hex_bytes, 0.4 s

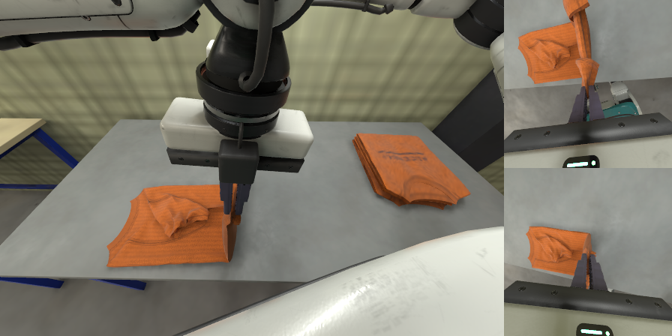R -32 245 346, -13 99 0, 99 13 2, 7. L -30 246 136, -13 99 1, 99 12 2, 6. Base. Head -17 49. Camera 1337, 0 75 66, 100 0 0

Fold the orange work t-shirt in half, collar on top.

7FA5BB7F578D807813F3F7F15BE7EB77E7F67EBF60800800800800800
